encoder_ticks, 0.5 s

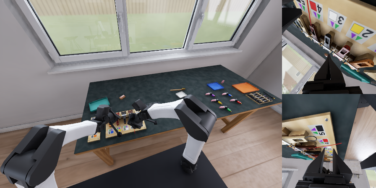R joints 28 12 125 14 68 -36, 372 -87 54, 23 55 -80, -94 35 -3, 25. L joints 31 24 118 -15 89 52, 470 5 73, 67 -43 -61, -9 77 -63, 0. Camera 32 -25 710, 69 -22 -69, -30 -95 0
2368,2185,3466,2203,2820,1638,25,2405,2327,3389,1881,3061,2644,0

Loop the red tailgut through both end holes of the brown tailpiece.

2408,2237,3360,2451,2820,1072,25,2405,2327,3389,1881,3061,2644,0
